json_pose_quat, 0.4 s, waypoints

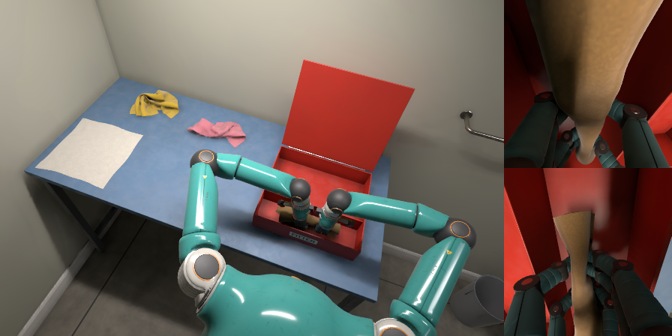R 441 -51 50, 15 0 -99, -99 0 -15, 4, tips 0 -24 144, 12 -4 145, -12 -1 146. L 453 14 26, 14 -23 -96, 99 2 14, 0, tips 0 7 143, 12 -4 145, -12 -7 147. Base. Camera -150 83 1053, 59 15 -79, 33 -94 7
{"right": {"position": [0.441, -0.051, 0.050], "rotation": [0.053, -0.705, 0.705, -0.050], "gripper": 0.004, "thumb": [0.000, -0.024, 0.144], "index": [0.012, -0.004, 0.145], "middle": [-0.012, -0.001, 0.146]}, "left": {"position": [0.453, 0.014, 0.026], "rotation": [0.132, 0.701, 0.701, -0.031], "gripper": 0.000, "thumb": [0.000, 0.007, 0.143], "index": [0.012, -0.004, 0.145], "middle": [-0.012, -0.007, 0.147]}, "base": [0.000, 0.000, 0.000]}

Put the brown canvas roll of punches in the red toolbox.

{"right": {"position": [0.440, -0.051, 0.040], "rotation": [0.047, -0.706, 0.705, -0.044], "gripper": 0.000, "thumb": [0.000, -0.016, 0.141], "index": [0.012, -0.010, 0.142], "middle": [-0.012, -0.010, 0.142]}, "left": {"position": [0.452, 0.015, 0.031], "rotation": [0.125, 0.700, 0.702, -0.041], "gripper": 0.040, "thumb": [0.000, 0.030, 0.146], "index": [0.012, -0.031, 0.147], "middle": [-0.012, -0.026, 0.147]}}
